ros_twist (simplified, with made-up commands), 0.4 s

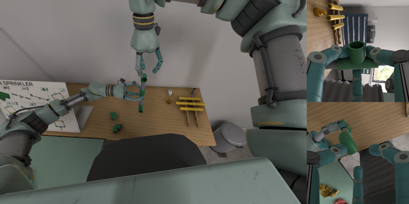R 458 -25 344, -1 0 -100, -90 -44 1, 43, tips 0 -30 147, 26 15 147, -25 15 147. L 494 10 175, -6 -99 -13, 48 -15 87, 30, tips 0 20 145, 16 -13 145, -23 -15 146. Base. Head -7 53. Camera 101 -8 600, 60 -7 -80, -12 -99 0

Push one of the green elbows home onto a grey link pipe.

right_twist: {linear: {x: -0.001, y: 0.039, z: -0.012}, angular: {x: 0.00, y: 0.00, z: 0.01}}
right_gripper: {position: 0.044}
right_thumb: {thumb_x: 0.000, thumb_y: 0.000, thumb_z: 0.000}
right_index: {index_x: 0.000, index_y: 0.000, index_z: 0.000}
right_middle: {middle_x: 0.000, middle_y: 0.000, middle_z: 0.000}
left_twist: {linear: {x: -0.007, y: -0.013, z: -0.059}, angular: {x: -0.20, y: 0.00, z: -0.01}}
left_gripper: {position: 0.015}
left_thumb: {thumb_x: 0.000, thumb_y: 0.000, thumb_z: 0.000}
left_index: {index_x: 0.001, index_y: 0.003, index_z: 0.003}
left_middle: {middle_x: 0.002, middle_y: -0.001, middle_z: -0.003}
cmd_vel: {linear: {x: 0.000, y: 0.000}, angular: {z: 0.000}}
head: {pan: 0.00, tilt: 0.00}
